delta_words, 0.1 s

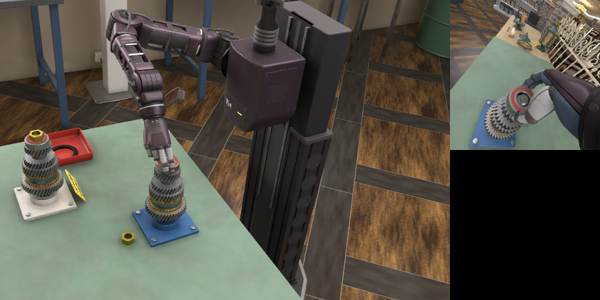R -67 779 1029, 21 98 1, 17 -2 -99, 52, tips 12 7 104, 20 71 105, 6 72 105, -9 36 47, -18 35 43. Base. Camera 992, 6 58 81, 100 -10 0

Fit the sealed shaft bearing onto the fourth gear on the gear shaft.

R right 1 down 4 away 1 tipaway 0 close 15t504539489i498481497m499480495r500499500l500500500 B500500500
